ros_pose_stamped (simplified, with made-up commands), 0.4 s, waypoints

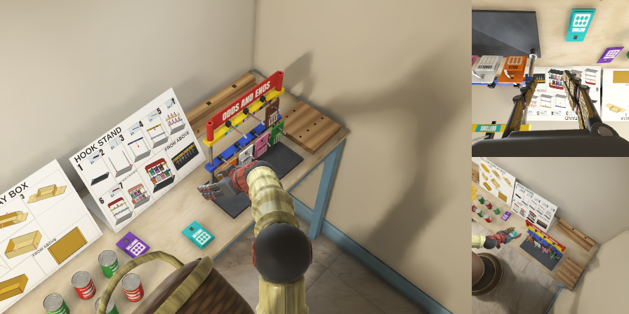R 602 -181 189, 64 15 -76, -27 96 -3, 61. Base. Camera -220 281 1481, 53 -35 -78, -54 -84 1
pose: {position: {x: 0.6024, y: -0.1806, z: 0.1892}, orientation: {x: -0.133, y: 0.928, z: 0.032, w: 0.347}}
gripper: {position: 0.0606}
base: {forward: 0.0000, left: 0.0000, turn_left: 0.000}

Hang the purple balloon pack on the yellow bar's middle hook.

pose: {position: {x: 0.6041, y: -0.0494, z: 0.1255}, orientation: {x: -0.151, y: 0.972, z: 0.017, w: 0.181}}
base: {forward: -0.0001, left: 0.0002, turn_left: 0.000}
